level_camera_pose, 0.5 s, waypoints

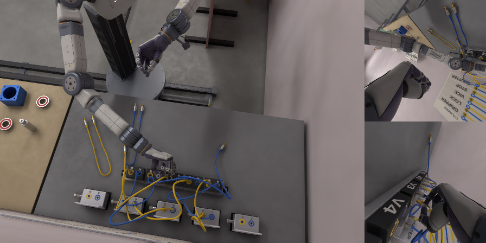R -71 1094 210, 21 37 -90, 97 -1 22, 1, tips 19 35 106, 19 57 108, 6 45 63, -10 43 56, -22 42 51. L -135 852 551, -16 -3 -99, 85 -51 -12, 0, tips 14 -46 122, 22 -51 126, 4 -49 125, -13 -51 122, -28 -53 109. Base. Camera 1184, -1 92 38, 100 1 0
R482774302521537410597499522001t500500500i500500500m500500500r500500500l500500500 L466713388484497401585449488000t500500500i500500500m500500500r500500500l500500500 B500500500

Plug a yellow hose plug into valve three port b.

R484774301521537410597500522000t500510494i502490494m500501500r500500499l500500499 L466713388484496401585450488001t504479489i497516493m501505497r500499500
